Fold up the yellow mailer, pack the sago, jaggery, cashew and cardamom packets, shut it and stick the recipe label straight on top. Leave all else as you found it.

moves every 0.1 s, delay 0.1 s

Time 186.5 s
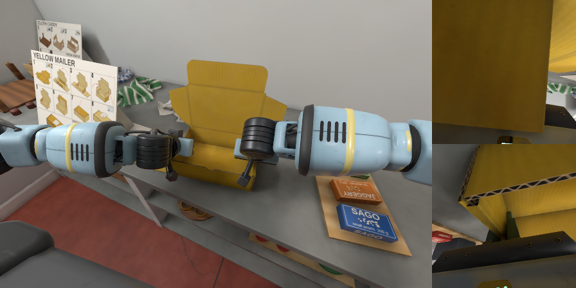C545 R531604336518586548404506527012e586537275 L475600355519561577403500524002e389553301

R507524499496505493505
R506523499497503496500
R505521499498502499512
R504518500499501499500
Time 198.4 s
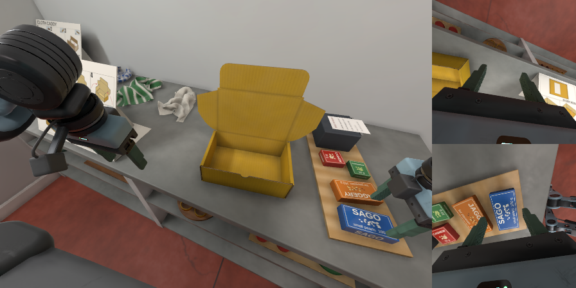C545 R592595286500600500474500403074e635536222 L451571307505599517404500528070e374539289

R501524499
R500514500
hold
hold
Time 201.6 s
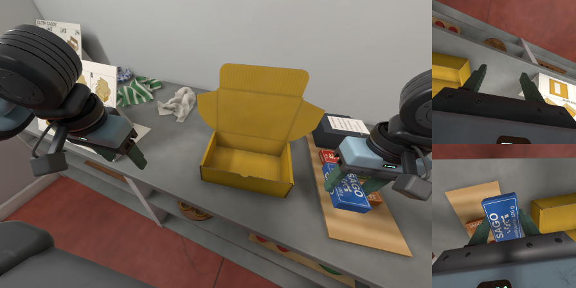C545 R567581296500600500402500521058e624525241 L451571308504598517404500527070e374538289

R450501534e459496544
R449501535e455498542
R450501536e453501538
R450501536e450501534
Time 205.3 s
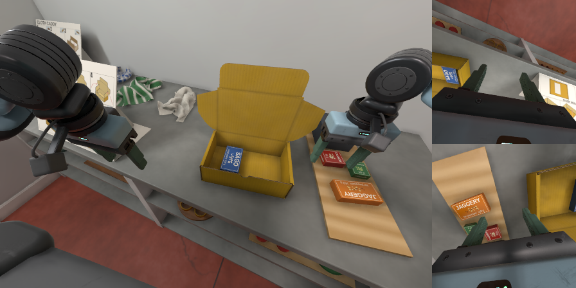C545 R574581314500600500402500521074e616525251 L451571308505598517404500528070e374538288

R520501494500471500503
R517500496500469500500
R516501496500468500500
R514501496500468500500e506502492
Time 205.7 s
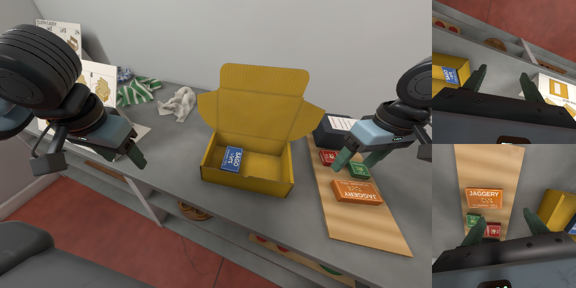C545 R582581311500600500401500485078e622527245 L451571308505598517404500527070e374538288

R513501496500469499503e505501493
R513500497500469499500e505502493
R512501497500468500500e505503493
R512501497500468500500e505503493
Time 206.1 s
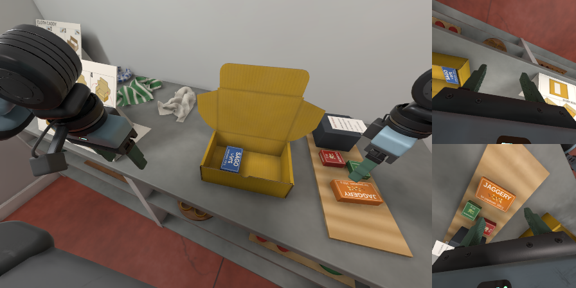C545 R589582309500600500423500437081e625529241 L451571308505598517404500527070e374538288

R512501497500469500503e505502492
R512501497500469500500e505502492
R512502497500469500500e505503492
R512501497501468500500e504502494
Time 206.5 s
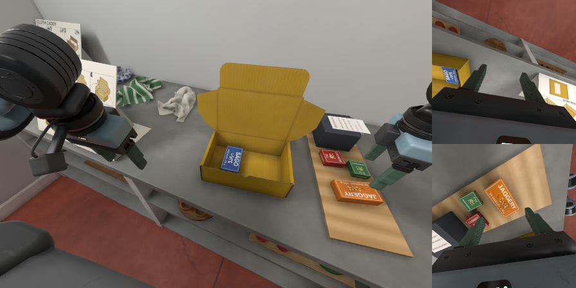C545 R594582308500600500460500408084e627529238 L451571307505598517404500528070e374538288

R510501497500475500500
R505500499500488500500
R501500500500497500503
hold
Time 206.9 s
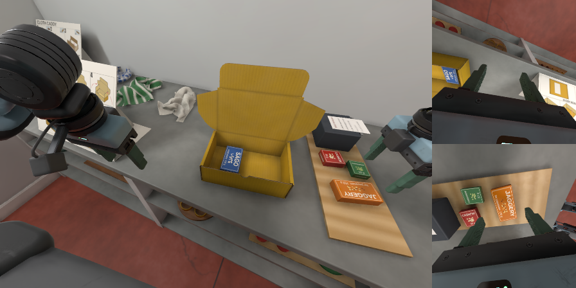C545 R598582307500600500488500401084e628530236 L451571308505598517404500528070e374538289

hold
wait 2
R498522501500500500493
R497542501500499500500
R498546501
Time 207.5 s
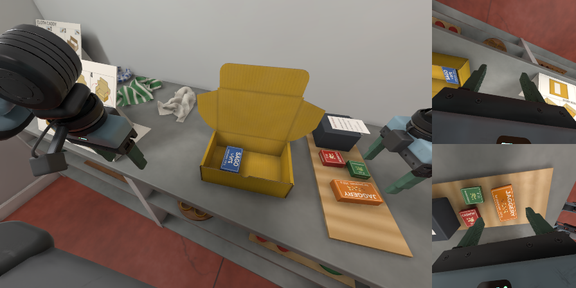C545 R597585308500600500488500401087e628532237 L451571308505598517404500527070e374538289

R500537501 L500500500
R500529500e500509501
R500522499
R500512500
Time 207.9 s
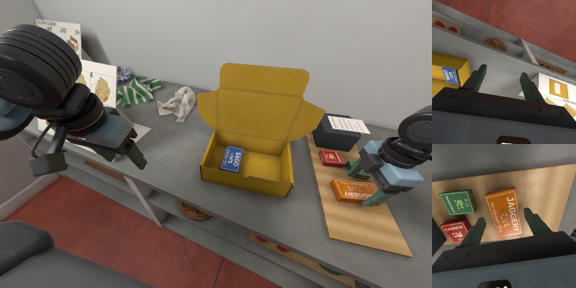C545 R597602308500600500489500401080e628539237 L451571307505598517404500528070e374538288

hold
hold
R500500500500500500466
hold
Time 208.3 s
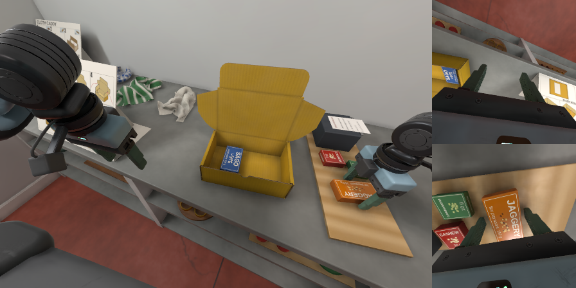C545 R597605308500600500489500401080e628540238 L450571307505598517404500527070e374538288

hold
hold
R500496500
R500477500
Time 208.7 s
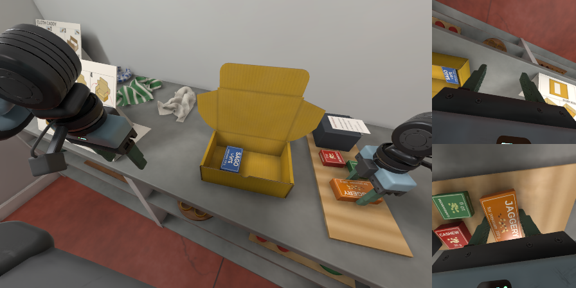C545 R597605308500600500489500401058e628540238 L450571307505598517404500527070e374538288

R500455500
R499443500e500476498
R499445500e498476498
R499466500
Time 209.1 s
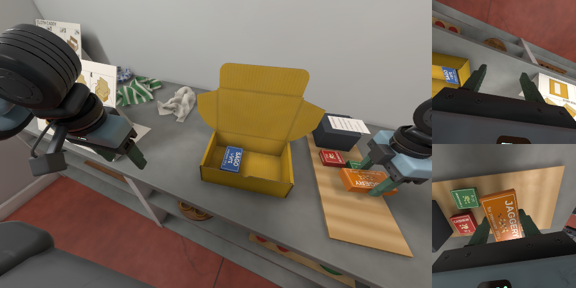C545 R597590308500600500489500401058e628534237 L451571308505598517404500527070e374538288

hold
hold
hold
R495499501500514500500
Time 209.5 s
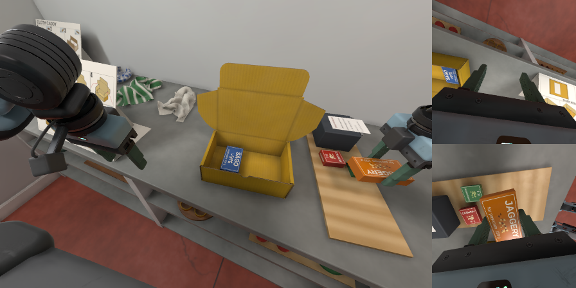C545 R597581307500600500489500401058e628530237 L450571307505599517404500527070e374538288

R490499503500527500500
R488499504500532500500
R488499503500533500500e495495507
R488499503500533500500e495493506
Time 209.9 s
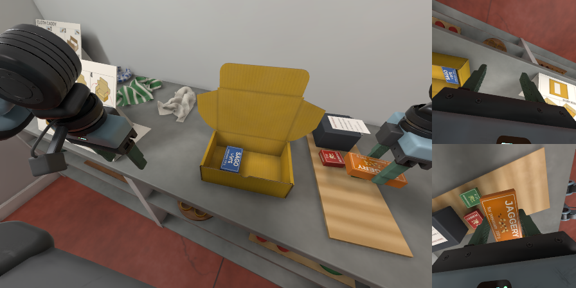C545 R593581308500600500458500409058e627530239 L450571307505598517404500527070e374538288

R488499503500533500500
R488499503500532500500
R487499503500532500500
R487499503500533501500
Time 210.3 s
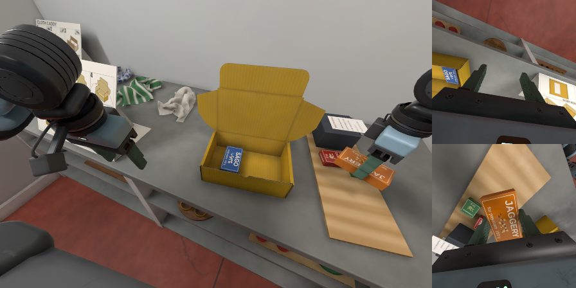C545 R588581310500600500420500440058e625528241 L451571308505598517404500527070e374538288

R486499503500533501500e493495509
R485500504499533500500e492493509
R484499505499533500500e491493510
R481500506500532500500
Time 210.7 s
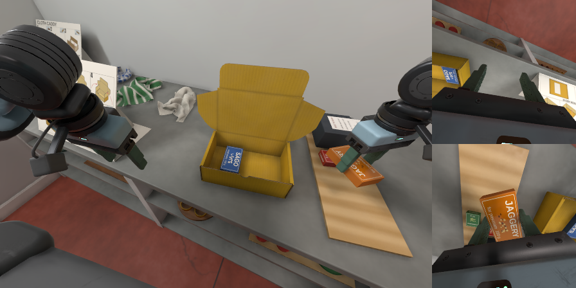C545 R582581311500600500401500485058e622526245 L451571308505598517404500527070e374538288

R475499508501528500500
R461500512500517500500
R448500517
R442501519e462497534
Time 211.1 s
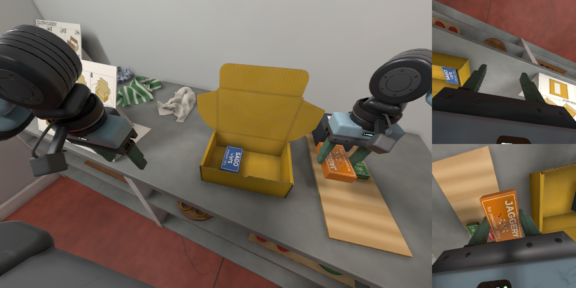C545 R570581315500600500403500523058e615525252 L450571308504598517404500527070e374538289

R441501520e458495532
R442500519
R442501519
R442502520
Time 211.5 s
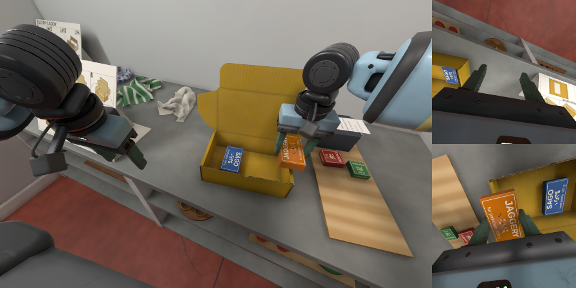C545 R545582323500600499403500524058e597524267 L451571308504598517404500527070e374538288

R442502520e446503522
R445509518501500500500e447505517
R451519517e450512514
R469531511e468520509
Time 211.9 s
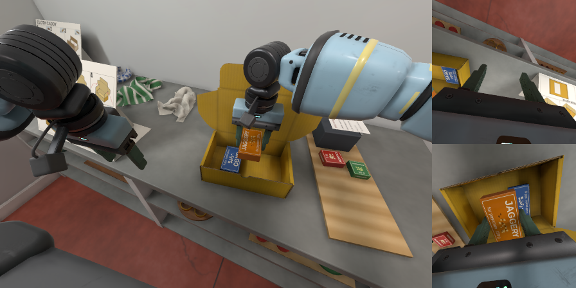C545 R520584331500600500403500524058e575526276 L451571307504599517404500527070e374538288

R488538505e486522506
R499537501e499519502
R501526501e500512501
R501514500
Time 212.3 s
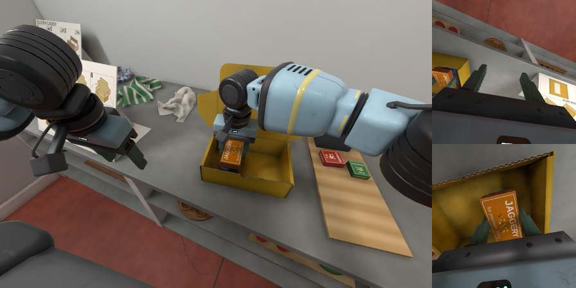C545 R512598334500600500403500524058e565535279 L451571308505598517404500528070e374538288

hold
hold
hold
R500501500499501500517
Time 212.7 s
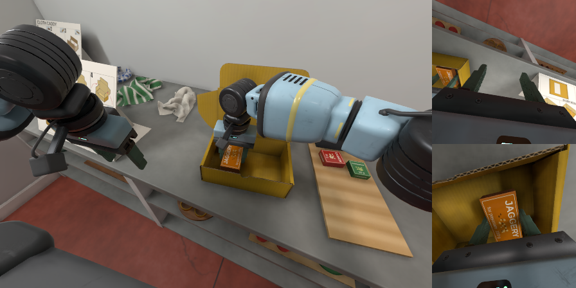C545 R512602334500600500403500524058e566536279 L451571308505598517404500528070e374538288

hold
R500500500500500500500
hold
R501486500
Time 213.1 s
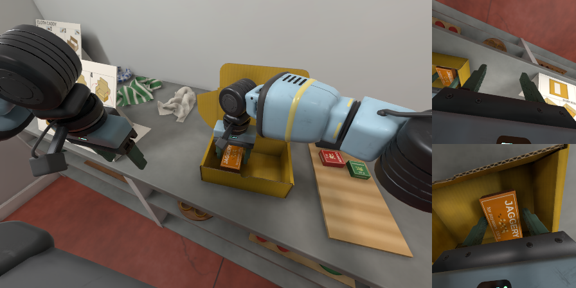C545 R512602334500600500403500524075e565536279 L451571308505598517404500527070e374538288

R501461499
R512449496
R531459491e532475490
R549475487e547482486
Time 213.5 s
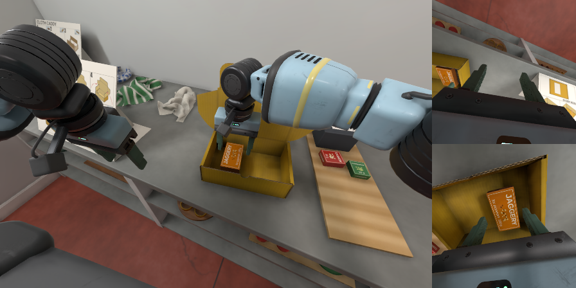C545 R514589334500600500403500524075e568530278 L451571308505598517404500527070e374538288

R557489484e554489481
R560497482e554497479
R561499482e552498475
R562499483e548500473
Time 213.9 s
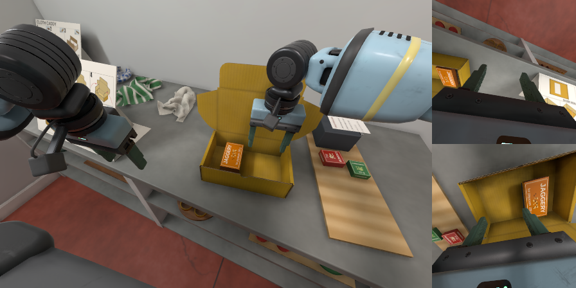C545 R537582327500600501403500524075e590524271 L450571307505598517404500528070e374538288

R561499483e545502470
R561499483e540503470
R562499486e535500469
R563499492
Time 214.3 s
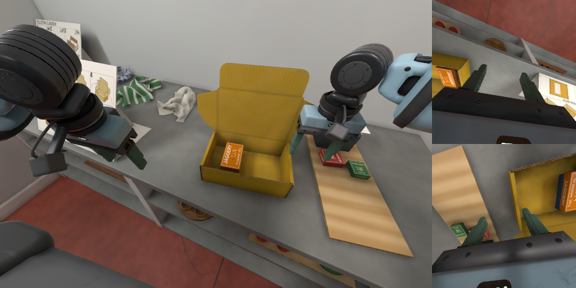C545 R563581320500600501403500524075e610525258 L450571307505598517404500528070e374538288

R562499499
R553500507500495500500
R538501513500487500500
R522501514500478499500
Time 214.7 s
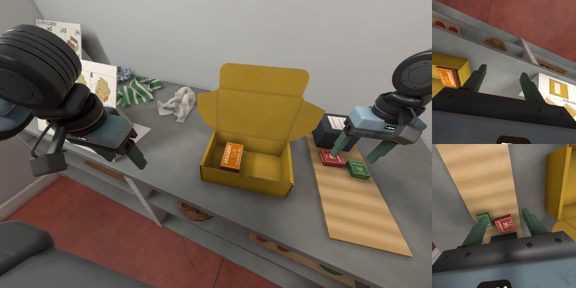C545 R587581319500600500403500523075e620527248 L450571308505598517404500528070e374538288

R510501512500471499500e494500507
R504501511500467499500e493498507
R503500510500466500500
R501500511500466500500
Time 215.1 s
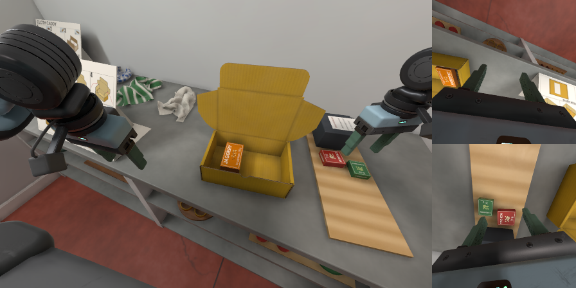C545 R596581325500600500402500482075e618528250 L450571307505598517404500527070e374538288

R501502512501466500500
R500502512501466499500
R500501512501466499500
R499501512500466500503e491501510
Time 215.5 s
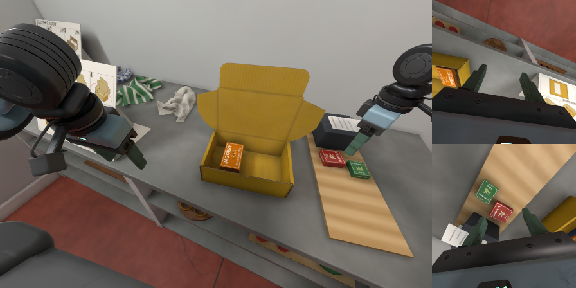C545 R596582329500600500423500436075e615530254 L450571307505598517404500527070e374538288

R500501512500466500500e489500511
R500500512500466500500e489500510
R500501511500467499500e489501509
R499501509501474499500
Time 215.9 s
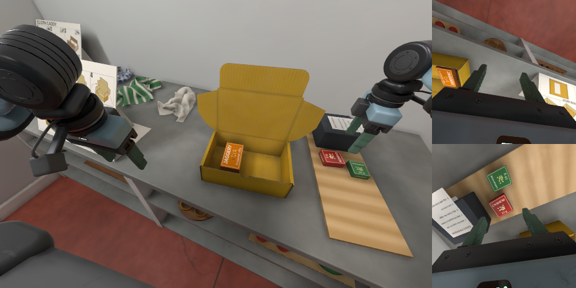C545 R596582335500600500464499407075e610530259 L451571307505599517404500528070e374538288

R500500505501487500500
hold
R500500500
hold
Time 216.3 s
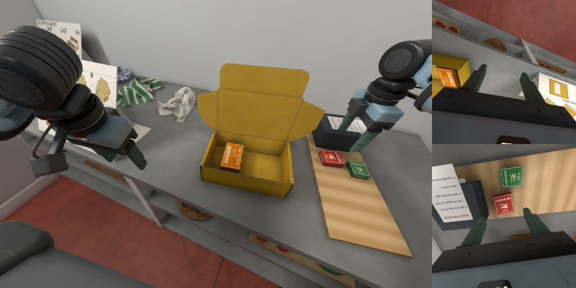C545 R596583337500600500487500401078e608531261 L451572308505598517404500528070e374538288

hold
hold
R501500501500516500500
R501501503500533500500
R500501504500539500500
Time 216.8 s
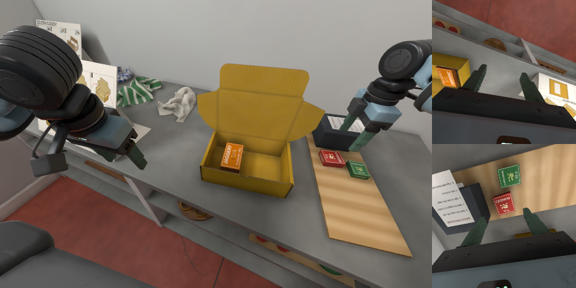C545 R596583337500600500471500404078e608531261 L451572308505598517404500527070e374538288

R500501503500539500500e496498503 Le499500500
R501501503500539500500
R501500503500539500500
R501501503500538501500
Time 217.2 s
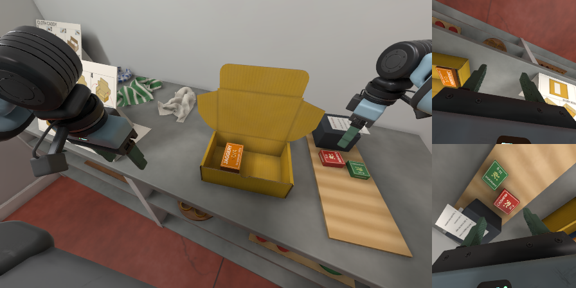C545 R596583339500600500423501436078e607531262 L451572308505598517404500527070e374538288

R501501504500539501500e496497503
R501502503500539500500
R500504503500537500500
R500516503500530500500
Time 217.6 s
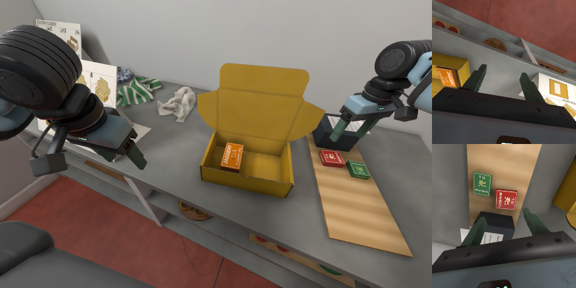C545 R596583340500600500402500482078e605530263 L450571307505599517404500527070e374538288

R501529502500520500500
R501538501500511500500
R500540500
R500534500500500500500e499514502
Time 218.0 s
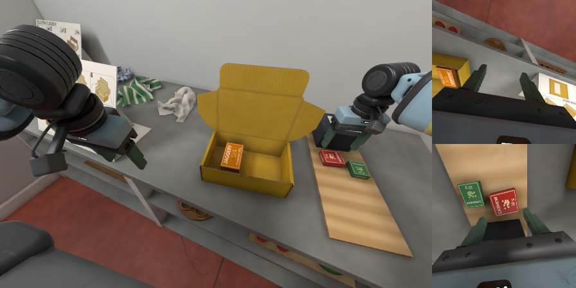C545 R597596341500600500401500515078e605536264 L451571308505598517404500527070e374538288

R500526500500499500471
R500513500
R500505500
hold
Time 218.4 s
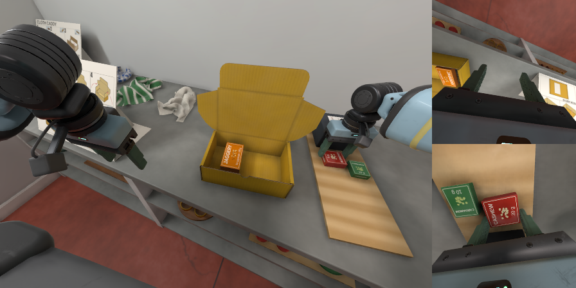C545 R596606341500600500401500515060e604541264 L451571307505598517404500527070e374538288

R500496500
R500477500
R500455500
R499443500
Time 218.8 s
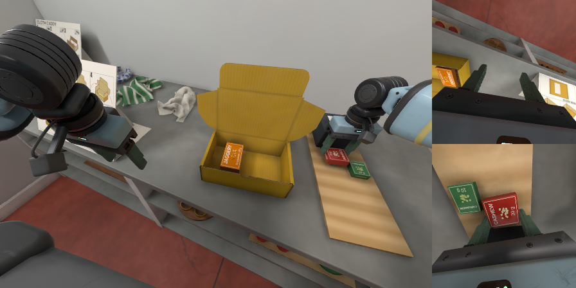C545 R597599341500600500401500515058e605539264 L450571307505599517404500527070e374538288

R499447500e496472499
R500468500
R500488500
hold
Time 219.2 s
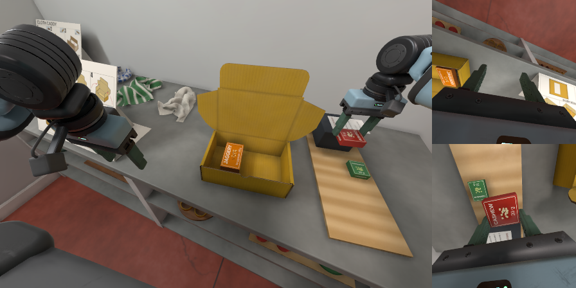C545 R597581341500600500401500514058e604529264 L451571308505598517404500527070e374538289

hold
R500500482500503500500
R499500464500505500500
R495499456500505501500
